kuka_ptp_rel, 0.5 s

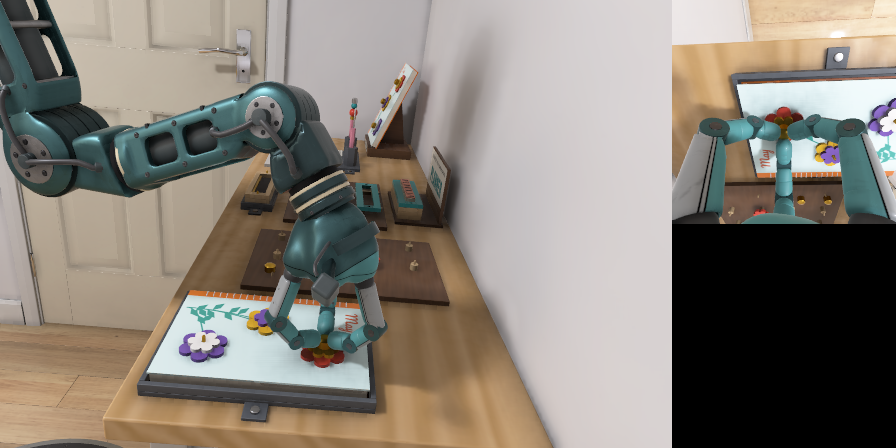R joints 21 13 100 -12 -74 -162, 476 -178 34, 1 0 -100, -77 64 -1, 10, tips 0 -14 135, 12 7 136, -11 7 136. Torso joints 684. Camera 407 -625 371, 14 91 -40, 99 -12 9

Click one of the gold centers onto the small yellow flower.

PTP_REL {A1 -0.06, A2 -0.09, A3 -1.25, A4 -0.27, A5 1.22, A6 0.26}
GRIP(0.0)
